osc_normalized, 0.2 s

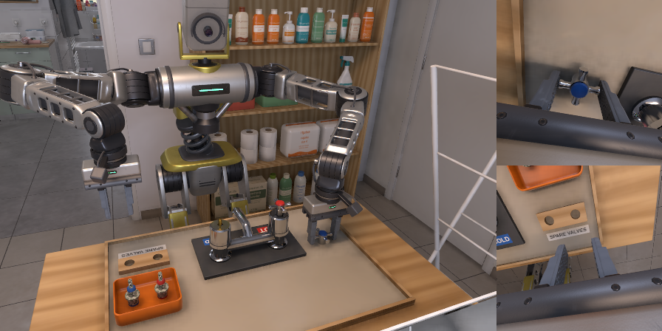R 427 -301 995, 0 0 -100, -1 -100 0, 36. L 516 182 866, 0 0 -100, -2 -100 0, 55. Base. Camera 1138 -274 1437, -84 33 -44, 35 94 2

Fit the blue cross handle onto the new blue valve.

[0.000, 0.000, 0.000, 0.000, 0.000, 0.000, 0.35, 0.000, 0.000, 0.000, 0.000, 0.000, 0.000, 0.18, 0.000, 0.000, 0.000]
